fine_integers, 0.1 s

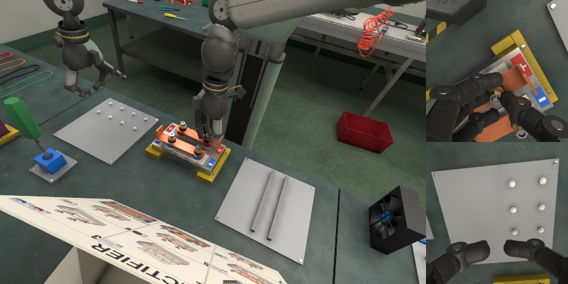R 554 -303 127, 1 0 -100, -100 1 -1, 13, tips 0 -16 129, 23 102 129, 0 14 130, -23 101 130. L 483 39 87, 0 1 -100, 61 79 1, 9, tips 0 12 145, 23 -3 145, 0 -15 147, -23 -3 145. Base. Camera 903 200 517, -66 -23 -72, -44 89 12
55399,-30310,12670,-22027,22326,-102,1281,0,-1620,12906,2303,10238,12944,0,1430,13032,-2303,10128,13044,48303,3946,8690,-10152,-29692,-215,921,0,1218,14528,2303,-304,14457,0,-1473,14686,-2303,-261,14450,0,0,0

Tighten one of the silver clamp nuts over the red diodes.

55382,-30319,12670,-22022,22320,-93,1274,0,-1568,12822,2303,10232,12955,0,1442,13025,-2303,10239,12946,48096,3734,8707,-17438,-26122,-245,0,0,237,14123,2303,-326,14449,0,-696,14386,-2303,-282,14448,-9,-3,0
